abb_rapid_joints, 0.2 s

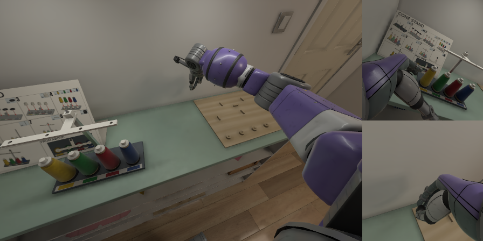R joints 97 49 -63 78 39 -81 83, 656 -381 145, 15 10 -98, 57 -82 0, 10, tips 15 34 124, 24 59 125, 6 59 125, -10 42 57. L joints 132 120 -119 115 144 -41 -9, 355 358 175, 15 -85 -50, -99 -17 0, 96, tips 15 12 123, 21 -106 124, 4 -106 125, -13 -107 122. Torso joints 409. Base. Head -29 46. Camera 164 -39 491, 61 -34 -72, -48 -87 0
T_ROB_R: MoveAbsJ [97.1,49.4,-63.2,77.5,39.4,-81.4,83.2], vmax, fine, tool0;
T_ROB_R: g_MoveTo 9.9;
T_ROB_R: Set_thumb [15.0,34.1,124.1];
T_ROB_R: Set_index [23.5,58.9,125.3];
T_ROB_R: Set_middle [5.9,59.1,125.3];
T_ROB_R: Set_ring [-9.9,42.1,56.6];
T_ROB_L: MoveAbsJ [132.4,120.3,-118.8,115.0,143.5,-41.1,-9.3], vmax, fine, tool0;
T_ROB_L: g_MoveTo 96.0;
T_ROB_L: Set_thumb [15.0,12.0,123.1];
T_ROB_L: Set_index [21.1,-105.7,124.2];
T_ROB_L: Set_middle [4.0,-106.2,125.3];
T_ROB_L: Set_ring [-12.5,-106.9,121.6];
Set_torso [409.3];
Set_base [0.0,0.0,0.0];
Set_head [-29.0,45.8];

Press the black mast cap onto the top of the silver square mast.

T_ROB_R: MoveAbsJ [98.6,50.3,-64.0,86.3,42.6,-82.6,80.3], vmax, fine, tool0;
T_ROB_R: g_MoveTo 0.0;
T_ROB_R: Set_thumb [17.0,47.9,119.8];
T_ROB_R: Set_index [22.2,51.8,123.4];
T_ROB_R: Set_middle [5.4,52.7,122.7];
T_ROB_R: Set_ring [-9.9,43.0,55.7];
T_ROB_L: MoveAbsJ [132.3,120.4,-118.6,115.0,143.5,-41.1,-9.1], vmax, fine, tool0;
Set_base [0.1,0.0,0.0];
Set_head [-28.8,45.8];
